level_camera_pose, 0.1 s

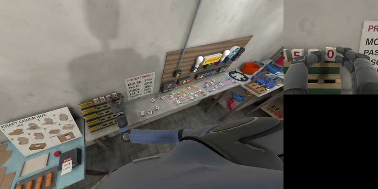R -239 645 543, -37 -6 93, 93 5 37, 28, tips 0 -26 176, 15 25 177, -15 25 177. Base. Head -21 49. Camera 885, 0 75 66, 100 0 0
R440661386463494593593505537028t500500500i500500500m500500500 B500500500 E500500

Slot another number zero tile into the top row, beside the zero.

R440663386463494593593505537013t500514495i500489496m500491498
